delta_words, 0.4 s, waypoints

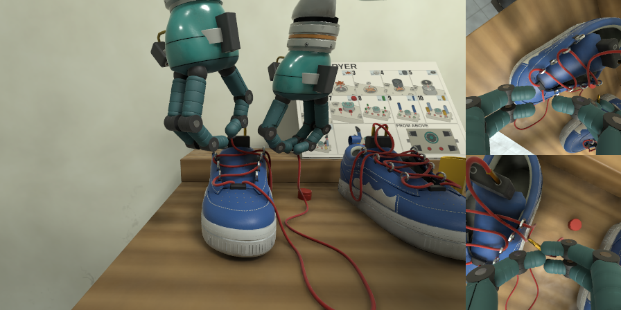R 91 53 326, -6 96 28, 90 -7 43, 0, tips 0 -6 129, 12 5 130, -12 7 129. L -11 29 262, 18 95 24, 59 -30 75, 18, tips 0 18 129, 12 -17 130, -12 -17 131. Base. Head 0 10. Camera 158, 0 17 98, 100 0 0

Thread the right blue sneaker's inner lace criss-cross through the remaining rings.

R left 13 down 8 near 32 tipaway 5 ccw 16 tipright 1t500502499i500497498m500500500 L right 3 down 18 near 22 open 1t500500500i500500500m500500500 E501500
